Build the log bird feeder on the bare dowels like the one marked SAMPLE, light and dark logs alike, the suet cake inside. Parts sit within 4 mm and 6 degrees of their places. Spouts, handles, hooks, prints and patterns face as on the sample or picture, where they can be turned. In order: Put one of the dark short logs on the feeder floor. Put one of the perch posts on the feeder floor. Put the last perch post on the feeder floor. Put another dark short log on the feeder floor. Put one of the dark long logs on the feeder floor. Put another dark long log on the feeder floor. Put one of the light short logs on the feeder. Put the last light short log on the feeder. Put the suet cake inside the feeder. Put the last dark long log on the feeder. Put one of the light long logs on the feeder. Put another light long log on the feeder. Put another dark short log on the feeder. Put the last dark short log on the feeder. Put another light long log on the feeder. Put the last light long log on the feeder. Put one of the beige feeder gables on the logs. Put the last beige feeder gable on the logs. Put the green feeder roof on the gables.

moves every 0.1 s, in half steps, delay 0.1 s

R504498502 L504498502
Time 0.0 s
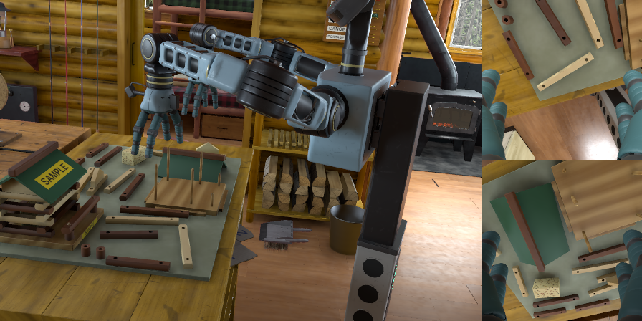C520 R474591617500600500459500409112t519434631i519566631m481566631r481434631e536551659 L458590521500600500542500591112t519566631i519434631m481434631r481566631e516543471

R511500507
R521502519500498500500
R543506540500494500500
R567512566500490500500
R588516588500488500500
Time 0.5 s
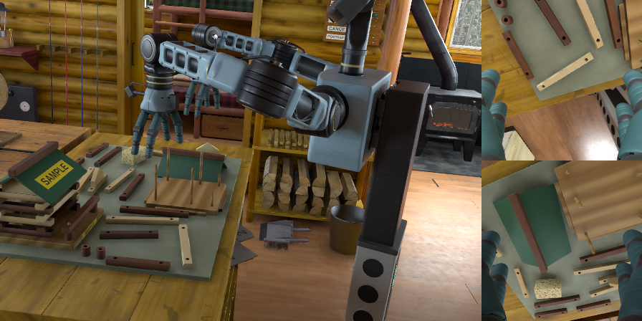C520 R478591620500600500460500408112t519434631i519566631m481566631r481434631e540552667 L458591521500600500542500591112t519566631i519434631m481434631r481566631e516543471

R601518601500486500500 L504498502
R608518606500486500500
R612520608500486497500
R612520608500486497500
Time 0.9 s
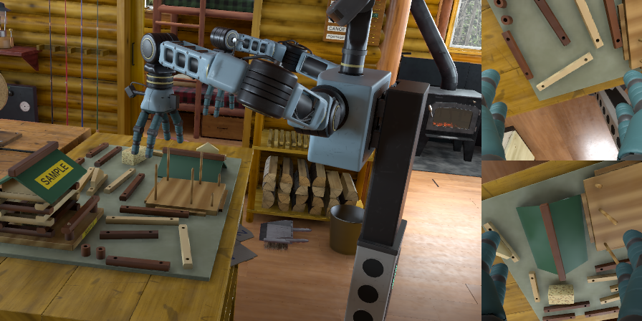C520 R495594637499600500468499405112t519434631i519566631m481566631r481434631e553555685 L458590521500600500542500591112t519566631i519434631m481434631r481566631e516543471

R612520608500484497500
R613522609500484497500
R613522609500484497500
R613522609500486497500
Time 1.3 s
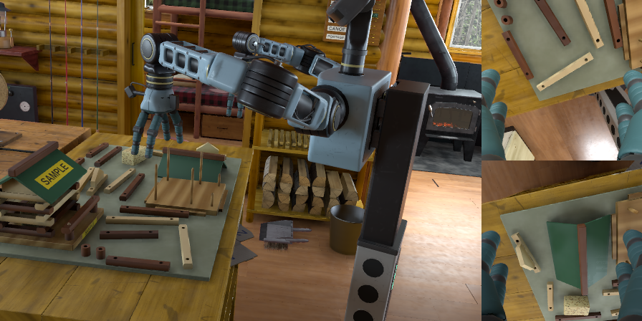C520 R509597651499600500475499403112t519434631i519566631m481566631r481434631e573559697 L458591521500600500542500591112t519566631i519434631m481434631r481566631e516543471

R612522608502486499500
R612522608502486499500
R612522608502484499500
R612522608500484497500
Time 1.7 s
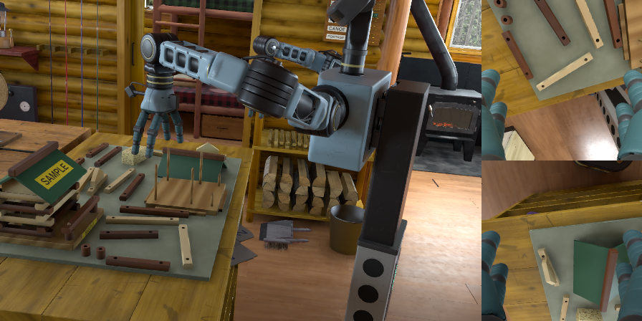C520 R526601668499600500483499402112t519434631i519566631m481566631r481434631e597563702 L458590521500600500542500591112t519566631i519434631m481434631r481566631e516543471

R612522608500484497500
R612524608502486499500
R612524608502486499500
R612524608502486499500
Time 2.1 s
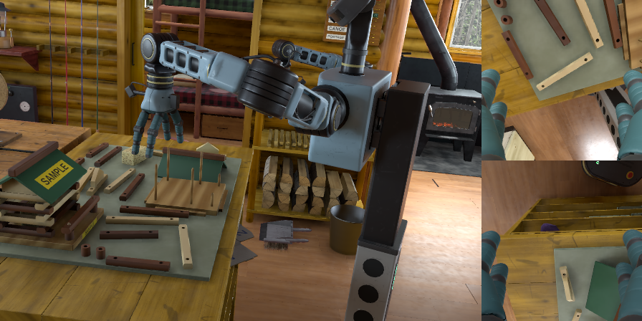C520 R545605687499600499492499400112t519434631i519566631m481566631r481434631e620565699 L458590521500600500542500591112t519566631i519434631m481434631r481566631e516543471

R612524608503484497500e612510450
R612524608503484497500e597510448
R610524609502484499500e586510447
R610524609502486499500e575506449
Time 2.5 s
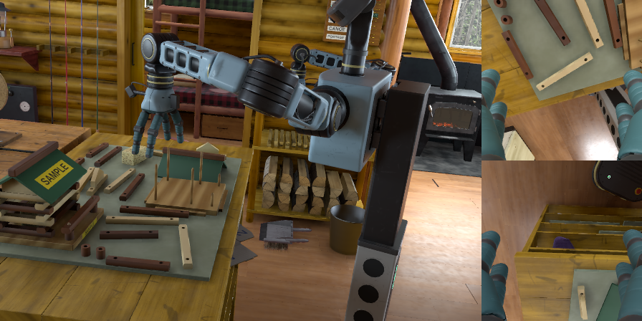C520 R560608701499600500499499400112t519434631i519566631m481566631r481434631e637567690 L458590521500600500542500591112t519566631i519434631m481434631r481566631e516543471

R612526608502486499500e563504454
R612528608502486499500e551502458
R612528608502486499500e542502466
R612530608502484499500e530500473
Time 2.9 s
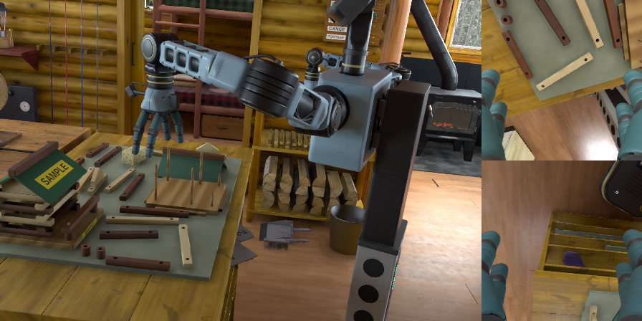C520 R577613718499600499507499400112t519434631i519566631m481566631r481434631e646567683 L458590521500600500542500591112t519566631i519434631m481434631r481566631e516543471

R612532608502484499500e522500482
R609536605503486497500e514500489
R605538600503486497500e506502498
R589540583504488499500e501502502
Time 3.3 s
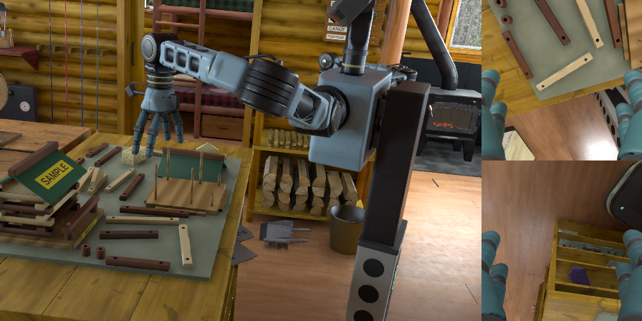C520 R594618735499600499515499401112t519434631i519566631m481566631r481434631e648567681 L458590521500600500542500591112t519566631i519434631m481434631r481566631e516543472

R564540559e500502503
R538532534e498502501
R520520515502498499500
R509508505
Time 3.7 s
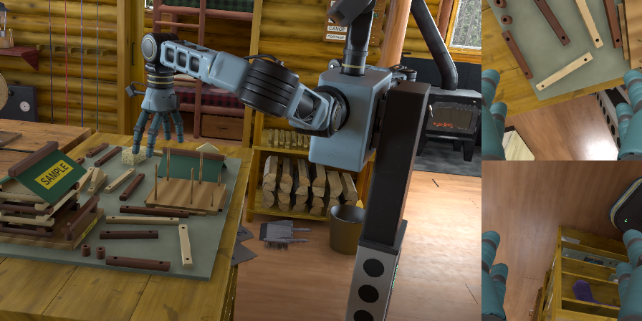C520 R603624744499600500520500402112t519434631i519566631m481566631r481434631e648568681 L458590521500600500542500591112t519566631i519434631m481434631r481566631e516543472

hold
hold
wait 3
R502498496
hold
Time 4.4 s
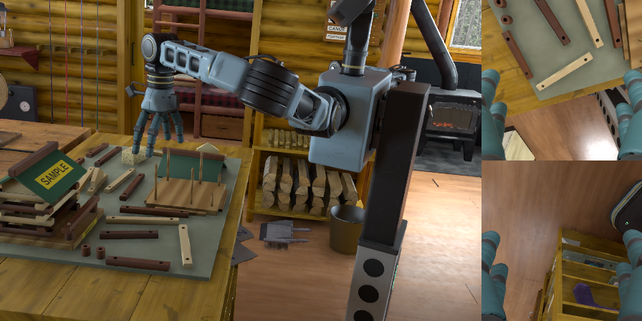C520 R604624744500600500520500402112t519434631i519566631m481566631r481434631e648568682 L458590521500600500542500591112t519566631i519434631m481434631r481566631e516543472

hold
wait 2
R502498499 L502500496
L500502490500498500500
L498504478500494503500e511500491
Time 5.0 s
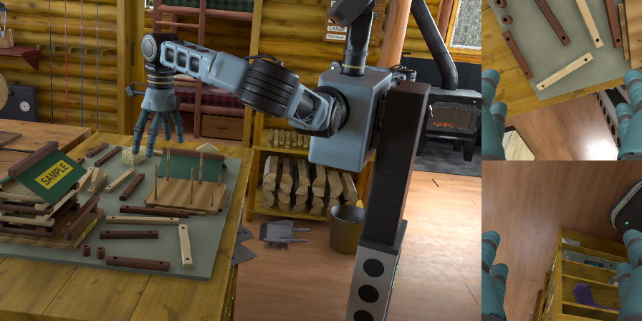C520 R604624744500600500520500402112t519434631i519566631m481566631r481434631e648568681 L458590521500600500542500591112t519566631i519434631m481434631r481566631e516544471

L494508464500488503500e515504487
L491512448501484504500e522508482
L489520434500478503500e525516480
L489526424500476503500e528522477
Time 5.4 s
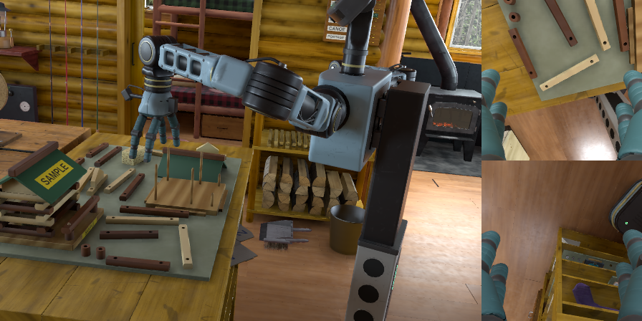C520 R604624744500600500520500402112t519434631i519566631m481566631r481434631e648567681 L456592514498600501535500594112t519566631i519434631m481434631r481566631e519545469

L492536418500474503500e529528476
Re502508499 L494544417500472503500e531536475
L494554420501474502500e529540476
L497564427503476500500e522548479
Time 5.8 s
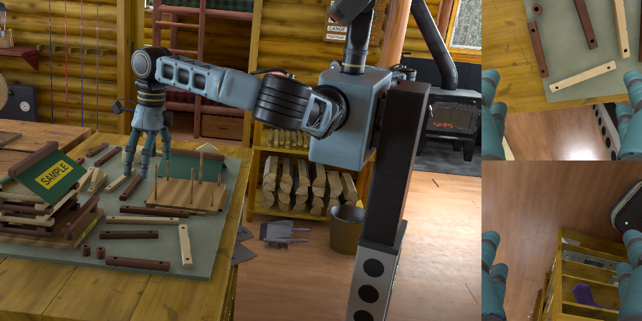C520 R604624744500600500520500402112t519434631i519566631m481566631r481434631e648568681 L454600501497600501519499598112t519566631i519434631m481434631r481566631e523550465

L498570437502478499500e516554482
L497574449500482497500e507554486
L497576461500486497500e502552490
L496574473500490497500e499548493
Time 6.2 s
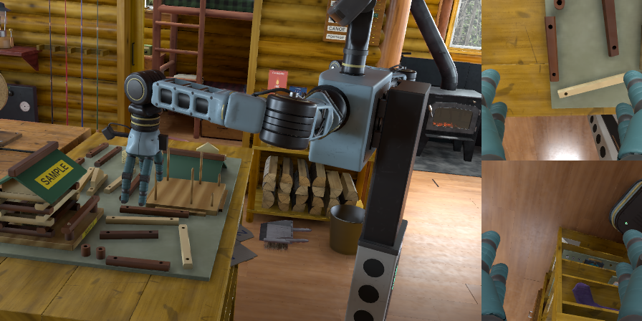C520 R604624744500600500520500402112t519434631i519566631m481566631r481434631e648568681 L454610493498600502510498599112t519566631i519434631m481434631r481566631e525558462

L496568483497492497500e495542497
L495560491497494497500e489536499
L495550494e487530500
L495540497497498500500e488522502
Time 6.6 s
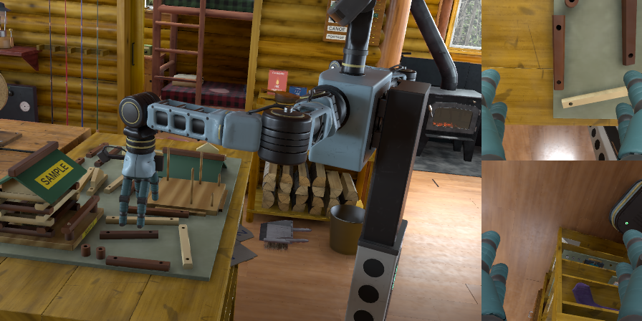C520 R604624744500600500520500402112t519434631i519566631m481566631r481434631e648568681 L453620491500600502506498600112t519566631i519434631m481434631r481566631e524564462

L496532498497500500500e490516500
L497522500497500500500e493510501
Le496506501
hold
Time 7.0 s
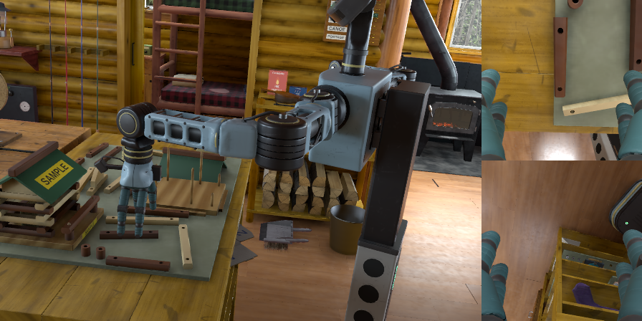C520 R604624744500600500520500402112t519434631i519566631m481566631r481434631e648568681 L452624491500600500506500600112t519566631i519434631m481434631r481566631e523566463

L502502499
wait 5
L503498497
hold
hold
hold
L502512499t500494500i500506500m500506500r500494500
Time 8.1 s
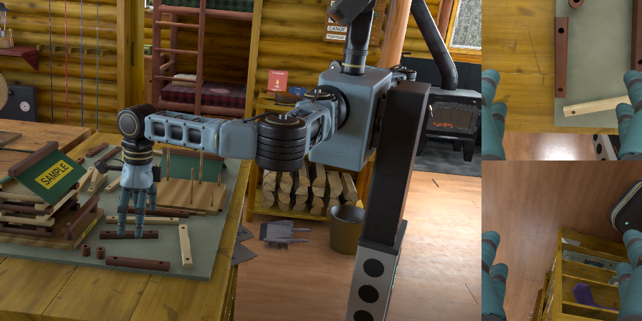C520 R604624744500600500520500402112t519434631i519566631m481566631r481434631e648568681 L452624491500600500506500600112t519566631i519434631m481434631r481566631e523566463

L502530499t500488500i500512500m500512500r500488500
L502558499t500488500i500512500m500512500r500488500
L502578499t500489500i500511500m500511500r500489500
L502578499t500489500i500511500m500511500r500489500
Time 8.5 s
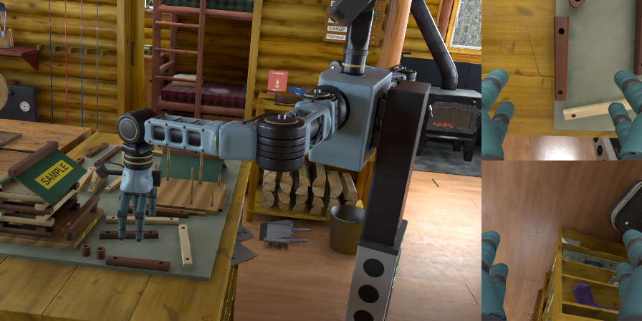C520 R604624744500600500520500402112t519434631i519566631m481566631r481434631e648568681 L452631491500600500506500600090t519553631i519446631m481446631r481554631e523567463

L502562499t500489500i500511500m500511500r500489500
L503538497t500489500i500511500m500511500r500489500
Lt500489500i500511500m500511500r500489500
Lt500489500i500511500m500511500r500489500
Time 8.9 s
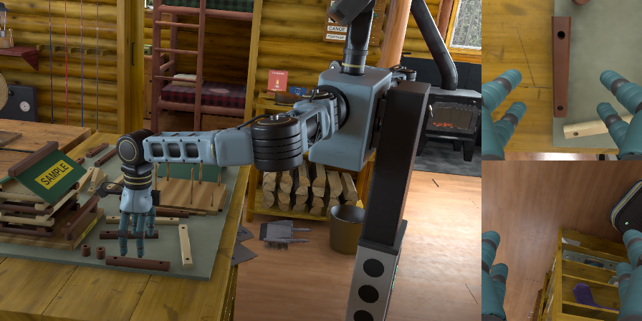C520 R604624744500600500520500402112t519434631i519566631m481566631r481434631e648568681 L452639491500600500506500600063t519539631i519459631m481459631r481541631e522567463

L502502499t500488500i500511500m500511500r500489500
Lt500489500i500512500m500512500r500488500
Lt500494500i500510500m500510500r500490500
Lt500496500i500506500m500506500r500494500
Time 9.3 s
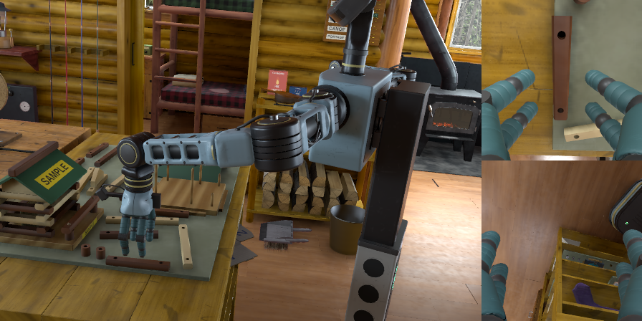C520 R604624744500600500520500402112t519434631i519566631m481566631r481434631e648568681 L452640491500600500506500600040t519526631i519470632m481470632r481530632e522567463

Lt500497499i500504499m500504499r500496499
Lt500499500
hold
L502506499
L502518499
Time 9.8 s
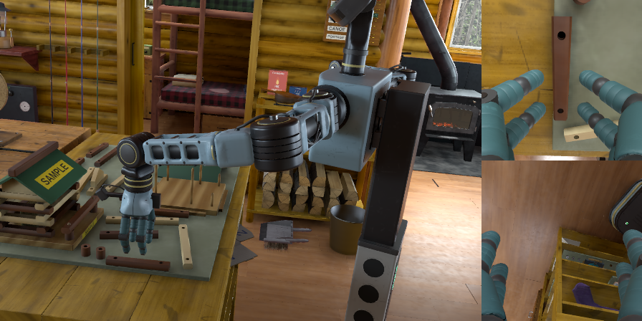C520 R604624744500600500520500402112t519434631i519566631m481566631r481434631e648568681 L452640491500600500506500600032t519524631i519476631m481476631r481524631e521567463

L500536497
L499552498
L500560497
L502552499
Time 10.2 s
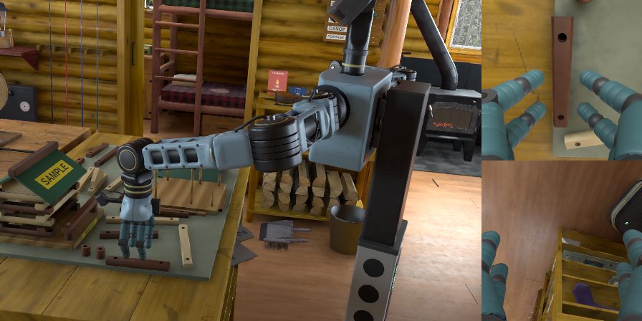C520 R604624744500600500520500402112t519434631i519566631m481566631r481434631e648568681 L452647491500600500506500600032t519524631i519476631m481476631r481524631e520568464

L502536499
L502520499
hold
hold
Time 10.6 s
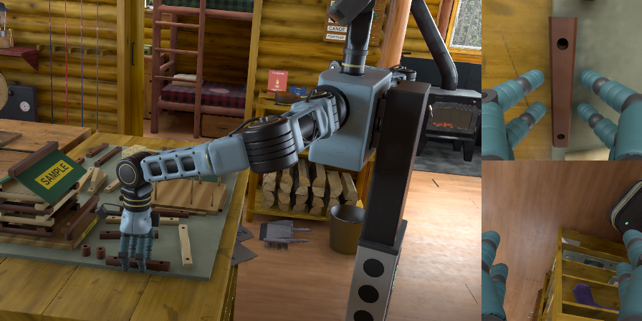C520 R604624744500600500520500402112t519434631i519566631m481566631r481434631e648568681 L452651491500600500506500600032t519524631i519476631m481476631r481524631e519569465

hold
hold
L502502499t500489499i500510500m500510500r500490500
L502504499t500497499i500503500m500503500r500497500
Lt500491497i500511497m500511497r500489497
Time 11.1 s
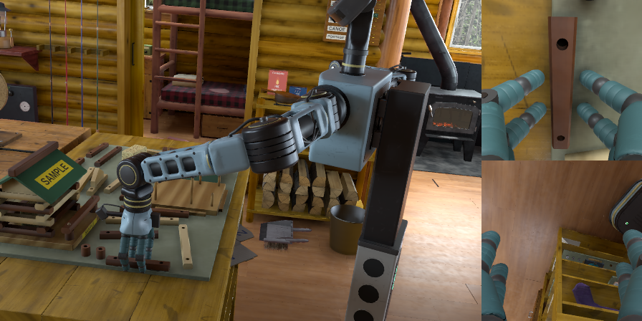C520 R604624744500600500520500402112t519434631i519566631m481566631r481434631e648568681 L452651491500600500506500600024t519520631i519480631m481480631r481520631e519569465

Lt500486495i500519493m500519493r500481493
Lt500484494i500523490m500523490r500477490
L500500497i500521491m500520491
L500490497
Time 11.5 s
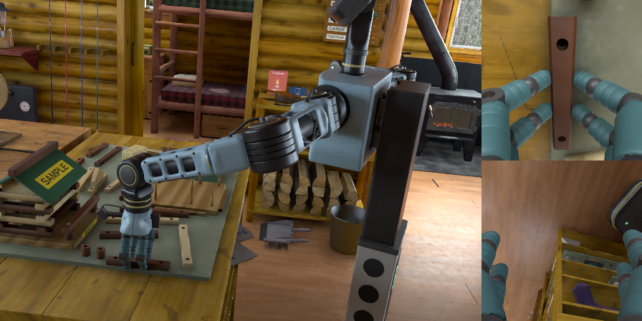C520 R604624744500600500520500402112t519434631i519566631m481566631r481434631e648568681 L452651491500600500506500600016t519516630i519484630m481484630r481517630e518569465

L500478500
L501454514
L505434535500502500500
L509420568
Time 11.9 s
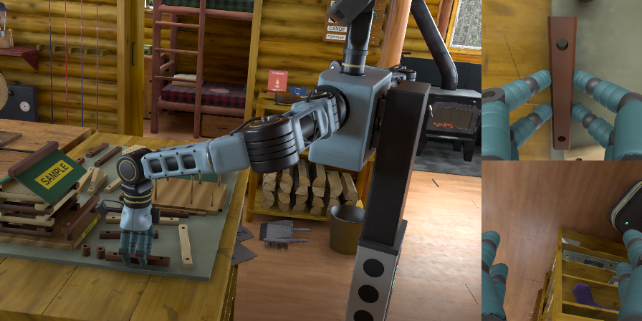C520 R604624744500600500520500402112t519434631i519566631m481566631r481434631e648568681 L452644494500600500506500600016t519516630i519484630m481484630r481516630e520568464

L512418599
L512424622
L514430634
L515436638
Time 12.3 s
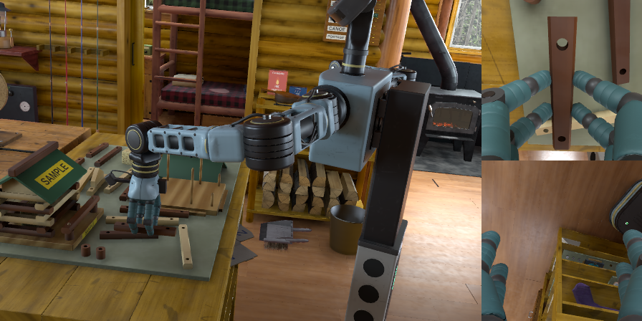C520 R604624744500600500520500402112t519434631i519566631m481566631r481434631e648568681 L454634509500600500507500600016t519516630i519484630m481484630r481516630e516568466

L515440641
L514444644502502499500
L514448644
Re501500502 L516450645e421488570
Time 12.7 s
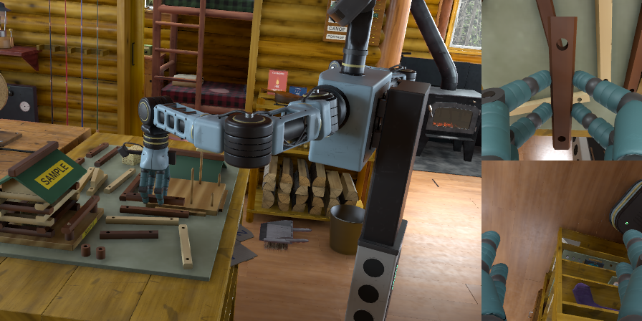C520 R604624744500600500520500402112t519434631i519566631m481566631r481434631e648568681 L456625532500600500507500600016t519516630i519484630m481484630r481516630e505569473

L517452647e419484577
L517452647501502502500e423480589
L517456647e426482599
L517458647
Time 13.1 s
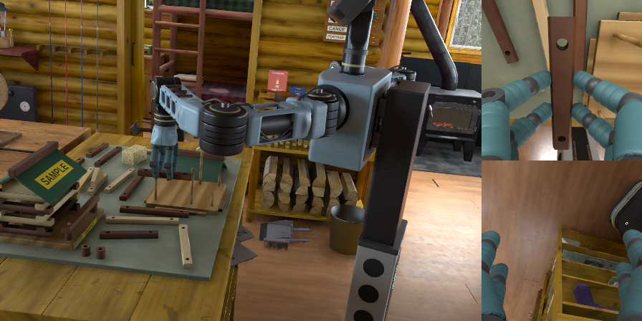C520 R604624744500600500520500402112t519434631i519566631m481566631r481434631e648569681 L458617555500600500508500600016t519516630i519484630m481484630r481516630e493567487

L517462647
L518466648
L517470649
L517476649502502499500
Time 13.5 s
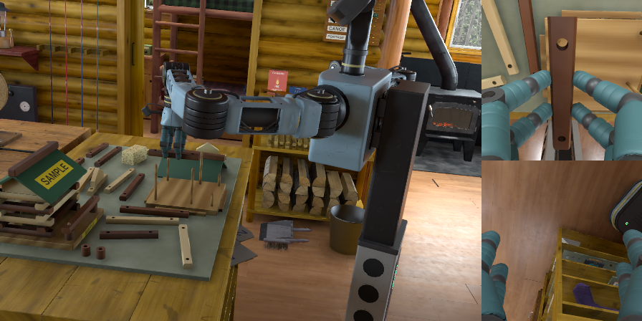C520 R604624744500600500520500402112t519434631i519566631m481566631r481434631e648569681 L461612579500600499508501600016t519516630i519484630m481484630r481516630e484565506

L517484649
L516500642
L514516628
L511532592
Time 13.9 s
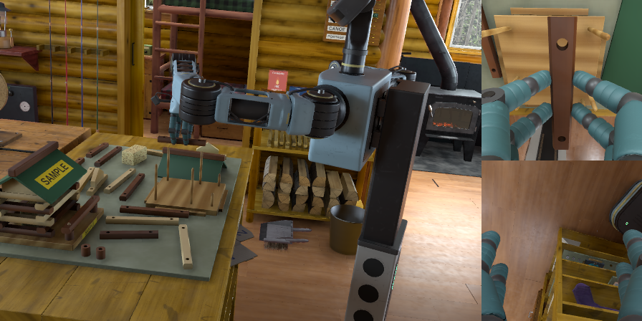C520 R604624744500600500520500402112t519434631i519566631m481566631r481434631e648569681 L463611602501600499509501600016t519516630i519484630m481484630r481516630e481564527

L508538553
L502532522
L501518504
hold
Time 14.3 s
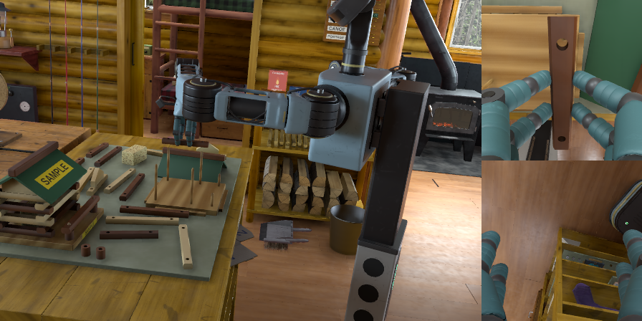C520 R604624744500600500520500402112t519434631i519566631m481566631r481434631e648569681 L464616609501600500509500600016t519516630i519484630m481484630r481516630e481566534

L500502497501500502500
hold
hold
L502500496
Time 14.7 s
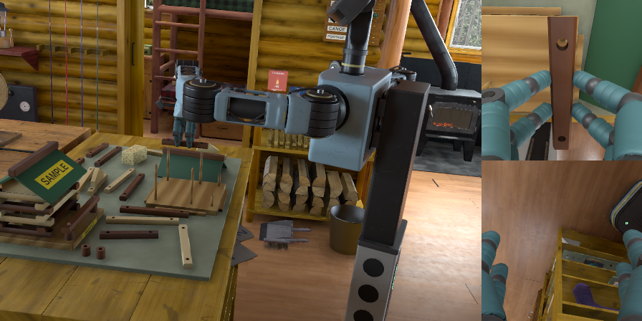C520 R604624744500600500520500402112t519434631i519566631m481566631r481434631e648569681 L464616609500600500509500600016t519516630i519484630m481484630r481516630e481566534

hold
L502502496
L502506496
L500510497
L500512497
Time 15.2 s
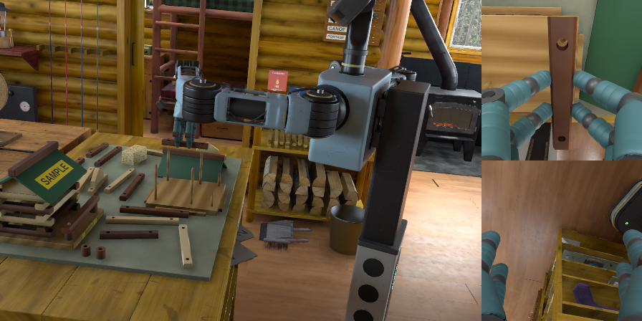C520 R604624744500600500520500402112t519434631i519566631m481566631r481434631e648569681 L464617609500600500509500600016t519516630i519484630m481484630r481516630e481566534

L500514497
L502514496501502502500
L502514496
L502512496
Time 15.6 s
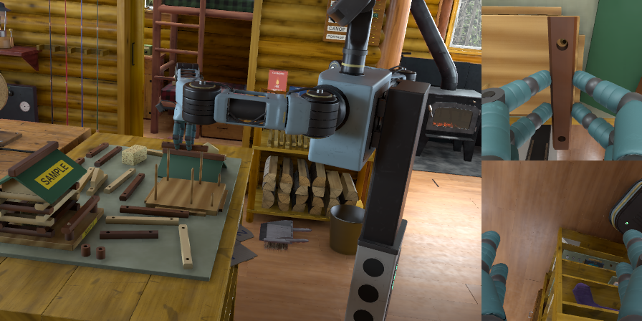C520 R604624744500600500520500402112t519434631i519566631m481566631r481434631e648569681 L464619609500600500510500600016t519516630i519484630m481484630r481516630e481568533

L502508499
hold
hold
hold
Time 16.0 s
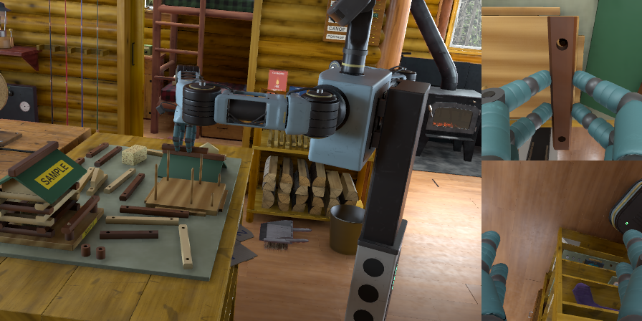C520 R604624744500600500520500402112t519434631i519566631m481566631r481434631e648569681 L464621609499600500510500599016t519516630i519484630m481484630r481516630e481568533

L502500496
hold
L502504496
L502518496
L501538494
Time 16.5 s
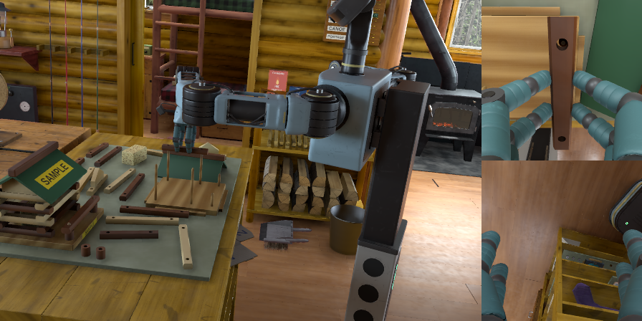C520 R604624744500600500520500402112t519434631i519566631m481566631r481434631e648569681 L464622609499600501510500599016t519516630i519484630m481484630r481517630e481568533

L501562494
L500582497
L500592497
L502594496
